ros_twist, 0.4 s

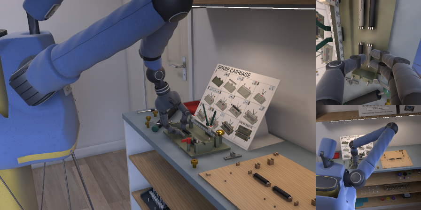R 602 -87 53, 35 8 -93, -92 -18 -36, 10, tips 0 -17 176, 15 16 178, -15 16 178. Base. Camera 323 -1454 597, 13 94 -30, 99 -15 -5

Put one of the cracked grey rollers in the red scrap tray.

twist: {linear: {x: 0.004, y: 0.000, z: -0.019}, angular: {x: 0.00, y: 0.00, z: 0.00}}
gripper: {position: 0.011}
thumb: {thumb_x: 0.000, thumb_y: 0.000, thumb_z: 0.000}
index: {index_x: 0.000, index_y: 0.000, index_z: 0.000}
middle: {middle_x: 0.000, middle_y: 0.000, middle_z: 0.000}
cmd_vel: {linear: {x: 0.000, y: 0.000}, angular: {z: 0.000}}
